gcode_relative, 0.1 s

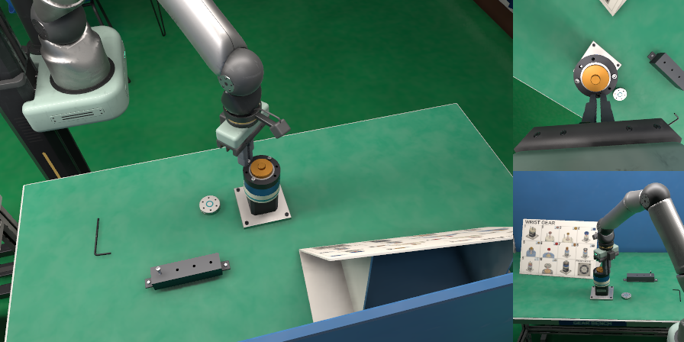R 386 -410 147, 0 0 -100, -73 -68 0, 7. Camera 291 -962 827, 13 60 -79, 97 -23 -2

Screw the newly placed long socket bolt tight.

G91 G1 X1.3 Y0.9 Z0.0 A0.0 B0.0 C-11.5 S0.0
